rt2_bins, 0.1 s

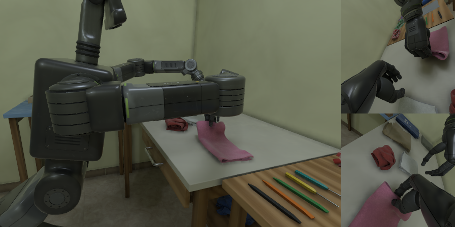R 545 122 874, 0 -9 -100, 3 100 -9, 2, tips 17 33 125, 22 51 126, 8 50 127, -12 47 122, -27 49 109. L 602 267 928, 5 -7 -100, -64 77 -9, 25, tips 15 -27 124, 21 -67 125, 4 -67 125, -12 -67 122, -28 -69 109. Base. Camera 136 -632 1139, 27 93 -26, 96 -27 4

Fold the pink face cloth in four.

0 128 125 134 130 129 129 255 128 128 128 128 128 128 128 128 128 128 128 128 128 128 128 128 128 128 128 128 128 188 128 128 128 128 128 128 128 128 128 128 128 128 128 128 128 128 128 128
